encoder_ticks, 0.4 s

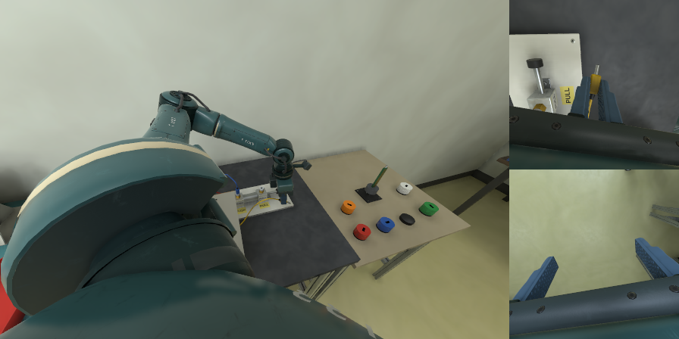R joints 108 -5 79 109 68 96 73, 275 -511 358, 0 0 -100, 0 100 0, 110. L joints 91 73 -116 110 -96 61 4, 399 343 94, 6 -10 -99, -54 -84 5, 13. Torso joints 492. Base. Head 55 41. Camera 78 69 589, 44 62 -65, 82 -57 0
3280,1989,2941,3290,2826,3139,2879,110,3085,2877,734,3297,960,2738,2098,13,492,0,0,2048,2674,2510

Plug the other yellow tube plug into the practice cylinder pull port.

3287,1989,2941,3286,2820,3139,2882,110,3167,2724,682,3142,1029,3096,1971,0,488,0,0,2048,2673,2510
